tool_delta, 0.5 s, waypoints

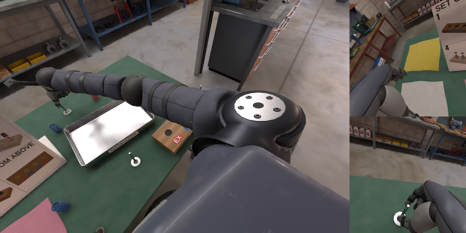R -537 495 427, -29 94 -17, -50 0 87, 11, tips 15 28 124, 15 65 125, 6 44 74, -10 40 66, -21 39 60. L -605 333 -295, 0 100 0, 100 0 -9, 96, tips 15 12 123, 21 -106 124, 4 -106 125, -13 -107 122, -28 -104 102. Base. Head -50 55. Camera 573, 0 82 57, 100 0 0

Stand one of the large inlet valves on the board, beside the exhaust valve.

R500500500500500500491t500506500i501492500m500499499r500500500l500500500 L500500500
